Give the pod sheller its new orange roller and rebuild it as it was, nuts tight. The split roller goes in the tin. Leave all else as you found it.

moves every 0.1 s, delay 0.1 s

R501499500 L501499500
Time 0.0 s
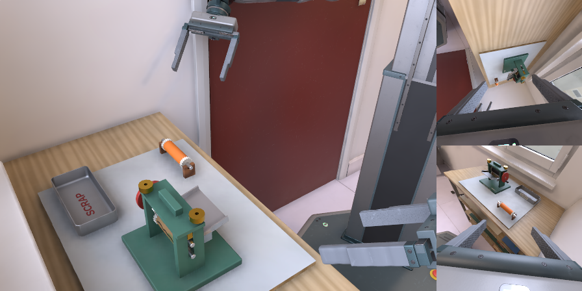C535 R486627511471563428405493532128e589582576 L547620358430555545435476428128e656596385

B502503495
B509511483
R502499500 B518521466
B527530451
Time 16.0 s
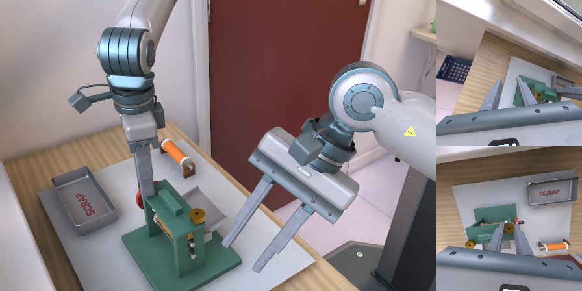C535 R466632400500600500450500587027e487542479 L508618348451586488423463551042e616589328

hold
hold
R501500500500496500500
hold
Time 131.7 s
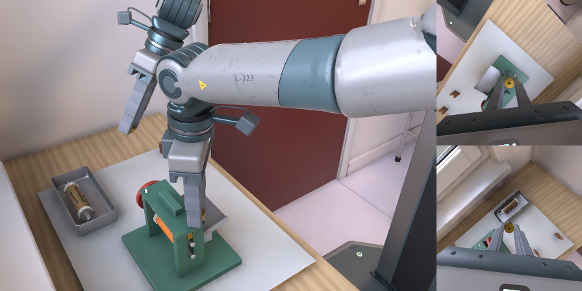C535 R453620432456588483521528594027e496542525 L491632380500600500486500401027e560539336

R496497499503493503500 L502500499500477500507
R493496498504491504500 L503499499500467500500
R492496498505490504500 L503498499500462500500e500503502
R492496499505490504500 L502497500500451500500
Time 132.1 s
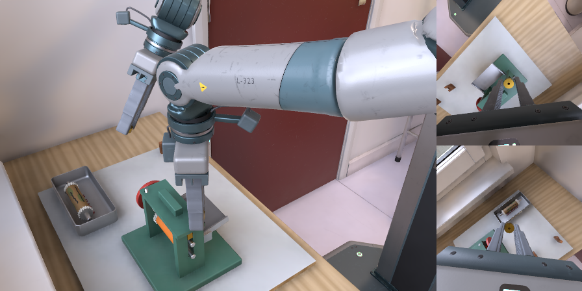C535 R452619432455588483515526595027e496541525 L491632379500600500505500400034e560540336

R492496499504490504500 L502498500500440500500
R495497499503493503500 L501498500500431500500
L502499500500427500500e502510504
R500498499 L502499500500426500500
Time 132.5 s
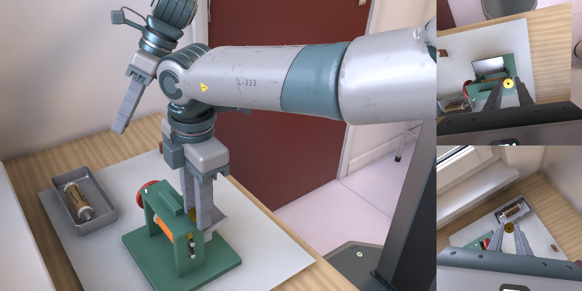C535 R449619431453587482504522597027e495540525 L491632379500600500560500420034e561541335

L502499500500425500500
L501499500500425500500
L502499500500425500500e502511506
L502499500499425500500
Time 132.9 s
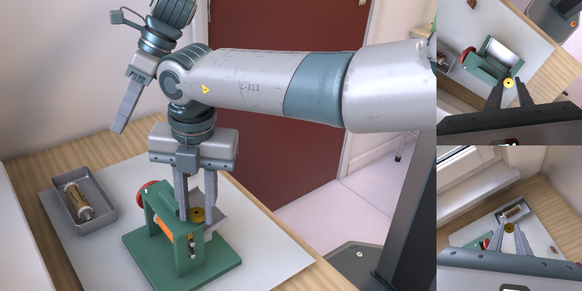C535 R448618431453586482503521598027e495540524 L491632379500600500600500500034e563546336

L501498500499424500500
L502499500500424500500
L501499500500424500500
L502499499500425500500e503513507
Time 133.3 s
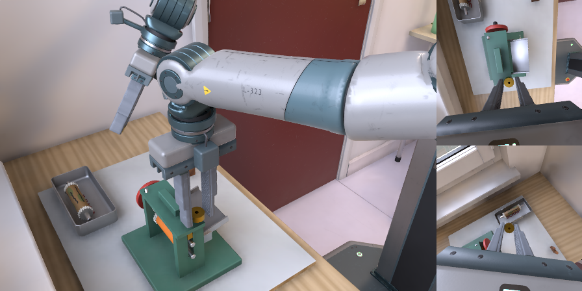C535 R448618431453586482503521598027e495540524 L491632380500600500575500566034e564549337

L502499500500425500500
L501499499500425500500
L502499500500425500500
L502499500500425500500e504514510
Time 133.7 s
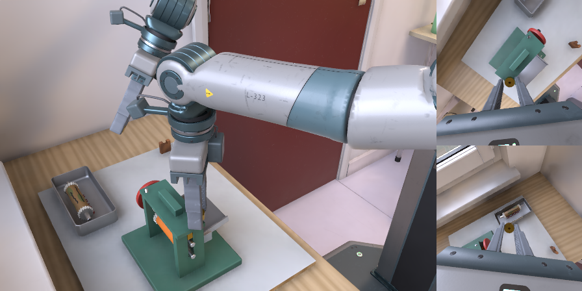C535 R448618431453586482503521598027e495540524 L491632379500600500502500600034e566553339

L502499500500425500500
L501499499499424500500
L501499500500424500500
L501499500500424500500e504515514
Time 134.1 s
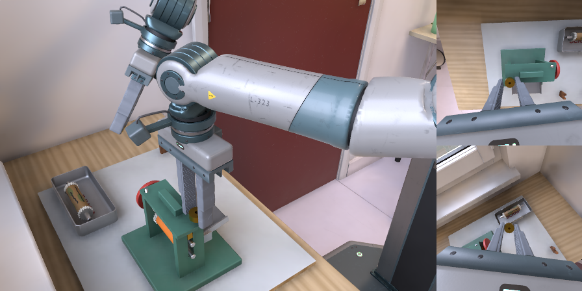C535 R448618431453586482503521598027e495540524 L491631379500600500428500569034e568558342

L502500500500425500500
L501499500499425500500
L501500500499428500500
L500499500499445500500
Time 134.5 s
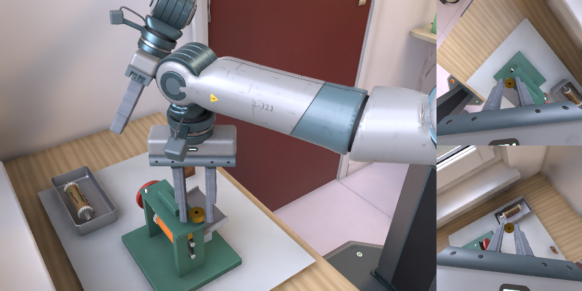C535 R448618431453586482503521598027e495540524 L491631380500600500401501483034e570565347

L501499500500470501489e500504507
L501499500500507501500
L501499499500539501500
L501499499500561500500
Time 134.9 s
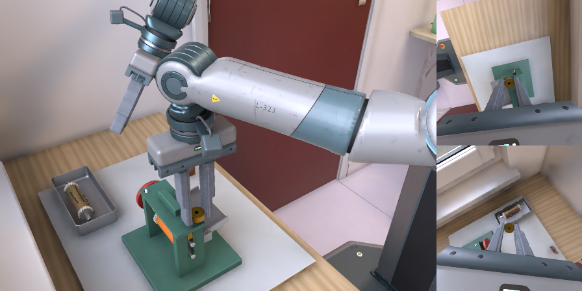C535 R448618431453586482503522598027e495540524 L491632380500600500410500457027e570566348

L501499499500571500500e491481487
L501499499500575500500
L502499499500576500500
L502499499500576500500
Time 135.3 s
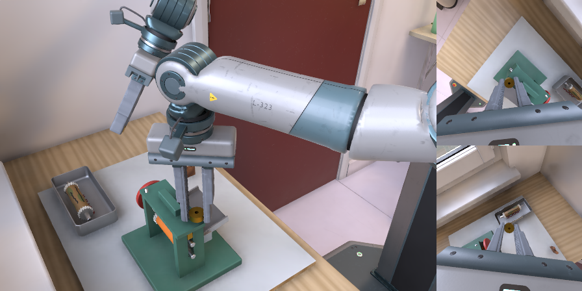C535 R448618431453586482503521598027e495540524 L491632380500600500402500521027e568562345

L502499499500576501500e492481489
L502499499500576501500
L502499499500576500500
L502499499500576500500
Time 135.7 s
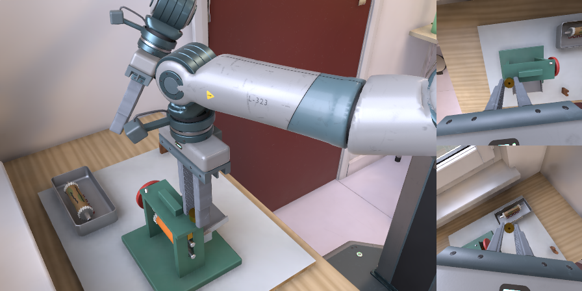C535 R448618431453586482503521598027e495540524 L491632380500600500450500587027e567556341

L502499499500576500500
L502499499500576500500
L502499499500576500500e492484497
L502499499500576500500
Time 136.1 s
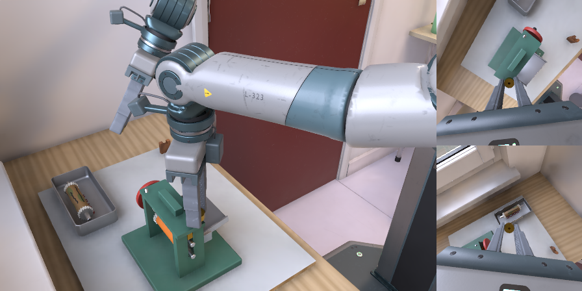C535 R448618431453586482503521598027e495540524 L491632380500600500540500591027e564551338

L502499499500576500500
L502499499500576500500
L502499499500576500500e493486500
L502499499500576501500
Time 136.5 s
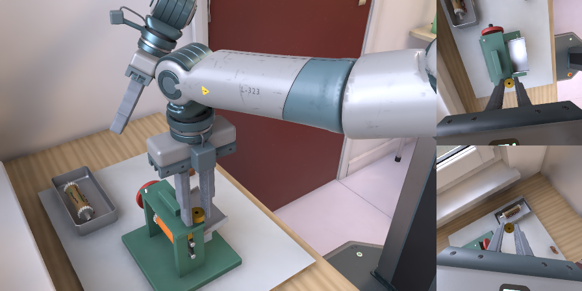C535 R448618431453586482503521598027e495540524 L491632380500600500591499541027e563547337

L501499499500576501500
L501499500500576500500
L502499500500576500500
L502499500500576500500e494488502
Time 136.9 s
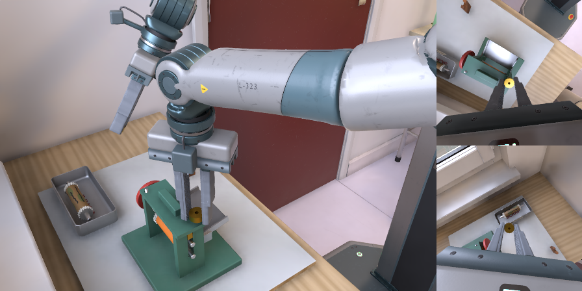C535 R448618431453586482503521598027e495540524 L491632380500600500592500460027e561543336

L502499500500576500500
L502499499500576500500
L502499499500572500500
L502499499500553500500
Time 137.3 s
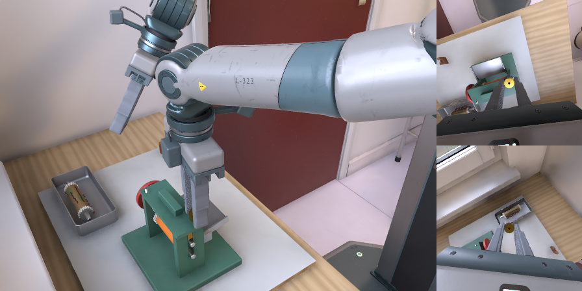C535 R448618431453586482503521598027e495540524 L490632380500600500532500405027e560540336

hold
hold
L502499499500504500500
hold
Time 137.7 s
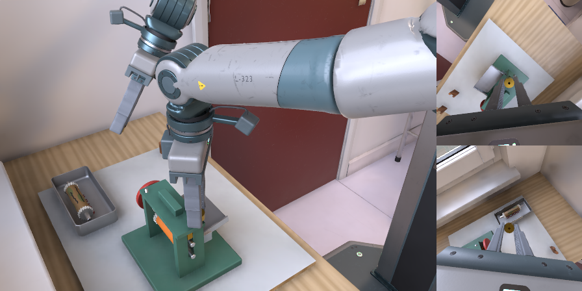C535 R448618431453586482503521598027e495540524 L490632380500600500487500401027e560539336

hold
hold
L503499499500476500510
L503499498500453500507e502504501
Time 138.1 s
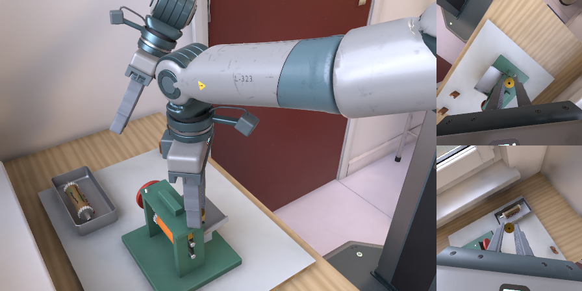C535 R448618431453586482503521598027e495540524 L490632380500600500486500401027e560539336

L503499499500435500500
L502499499500428500500
L502499500500426500500
L502498500500425500500e501509504
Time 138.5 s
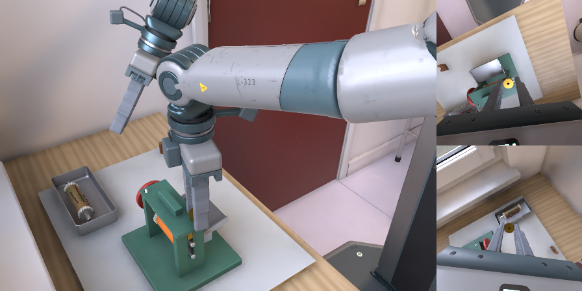C535 R448618431453586482503521598027e495540524 L491632379500600500542500409034e561540336

L502499500500425500500
L502499500499425500500
L501499500499425500500
L501499500499424500500
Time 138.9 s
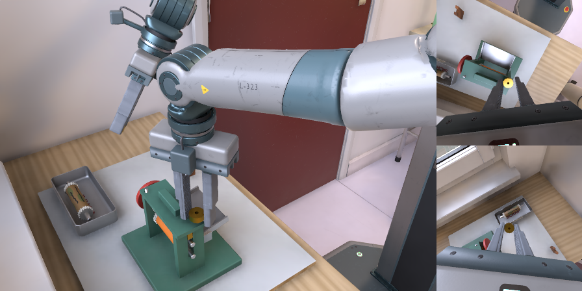C535 R448618431453586482503521598027e495540524 L491632379500600500595500469034e562544336

L501499500500424500500e503511505
L502499500500424501500
L502499500500425500500
L502499500500425500500
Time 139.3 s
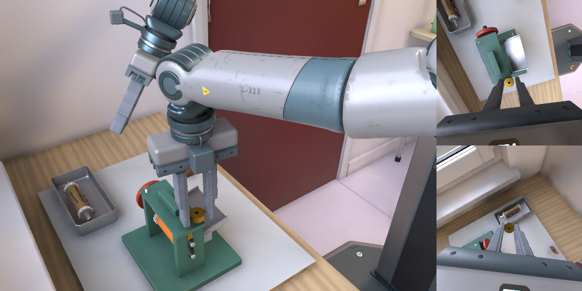C535 R448618431453586482503521598027e495540524 L491632379500600500581500558034e564549337

L501498500500425500500
L502499500500425500500e503513508
L502499500500425500500
L502499500500425500500
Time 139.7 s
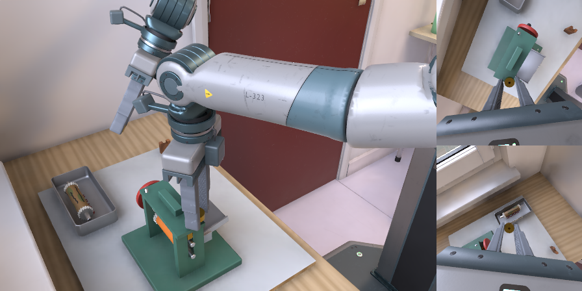C535 R448618431453586482503521598027e495540524 L491632379500600500512500599034e566553339

L502499500500424500500
L501499500499424500500e504514512
L502499499499425500500
L501499499500425500500
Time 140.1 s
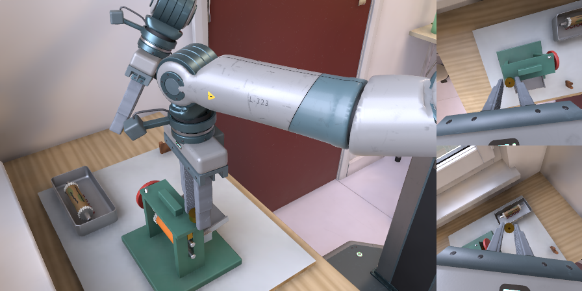C535 R448618431453586482503521598027e495540524 L491632380500600500443500582034e567557341

L502499499500425500500
L501499500500425500500e504515515
L501499501500425500500
L501499501499428500500
